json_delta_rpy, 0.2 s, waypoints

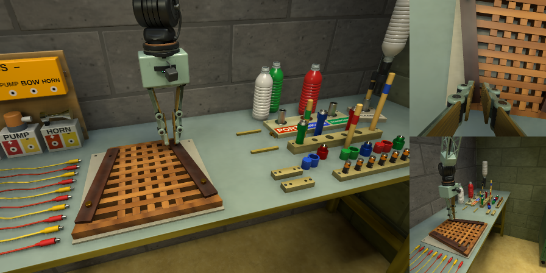R 789 -424 71, 0 -1 -100, 1 100 -1, 18. Base. Camera 152 -356 429, 84 -23 -50, -27 -96 -2

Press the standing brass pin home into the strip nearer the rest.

{"arm": {"position": {"x": -0.1, "y": 0.0, "z": -8.0}, "rotation": {"roll": 0.2, "pitch": 0.0, "yaw": 0.0}}}
